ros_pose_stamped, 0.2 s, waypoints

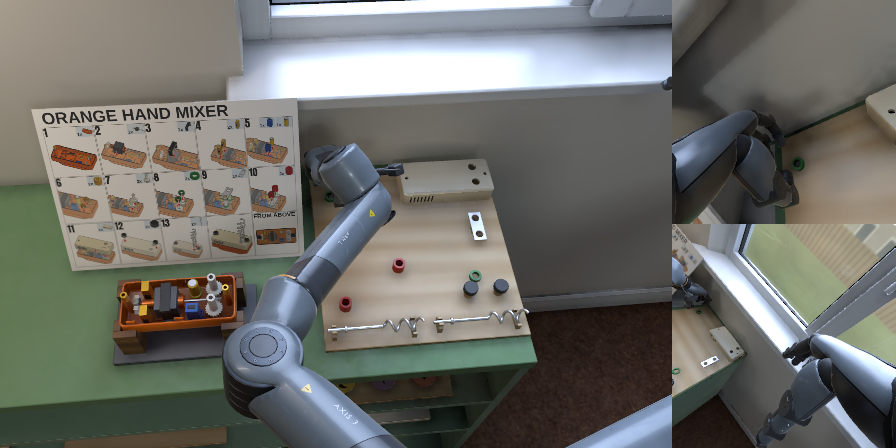R 421 -331 405, 0 0 -100, 100 -1 0, 96, tips 17 -13 122, 29 106 123, 6 107 125, -18 107 121. L 720 81 60, 2 -2 -100, -100 5 -2, 20, tips 17 -21 108, 26 -71 109, 6 -44 75, -13 -40 67. Camera 104 381 1011, 48 -24 -84, -41 -91 4
right_pose: {position: {x: 0.4212, y: -0.3313, z: 0.4046}, orientation: {x: -0.709, y: -0.705, z: 0.000, w: 0.001}}
right_gripper: {position: 0.0960}
right_thumb: {thumb_x: 0.0169, thumb_y: -0.0127, thumb_z: 0.1219}
right_index: {index_x: 0.0291, index_y: 0.1060, index_z: 0.1235}
right_middle: {middle_x: 0.0056, middle_y: 0.1070, middle_z: 0.1246}
right_ring: {ring_x: -0.0180, ring_y: 0.1068, ring_z: 0.1211}
left_pose: {position: {x: 0.7195, y: 0.0807, z: 0.0596}, orientation: {x: -0.690, y: 0.724, z: -0.012, w: 0.001}}
left_gripper: {position: 0.0199}
left_thumb: {thumb_x: 0.0173, thumb_y: -0.0213, thumb_z: 0.1078}
left_index: {index_x: 0.0262, index_y: -0.0712, index_z: 0.1090}
left_middle: {middle_x: 0.0056, middle_y: -0.0441, middle_z: 0.0746}
left_ring: {ring_x: -0.0131, ring_y: -0.0404, ring_z: 0.0666}

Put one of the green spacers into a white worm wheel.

right_pose: {position: {x: 0.4210, y: -0.3308, z: 0.4048}, orientation: {x: -0.709, y: -0.705, z: 0.000, w: 0.001}}
right_thumb: {thumb_x: 0.0168, thumb_y: -0.0127, thumb_z: 0.1219}
right_index: {index_x: 0.0291, index_y: 0.1059, index_z: 0.1235}
left_pose: {position: {x: 0.7296, y: 0.0808, z: 0.0524}, orientation: {x: -0.695, y: 0.719, z: -0.013, w: 0.005}}
left_gripper: {position: 0.0206}
left_thumb: {thumb_x: 0.0174, thumb_y: -0.0205, thumb_z: 0.1074}
left_index: {index_x: 0.0262, index_y: -0.0714, index_z: 0.1091}
left_middle: {middle_x: 0.0056, middle_y: -0.0441, middle_z: 0.0744}
left_ring: {ring_x: -0.0132, ring_y: -0.0406, ring_z: 0.0664}
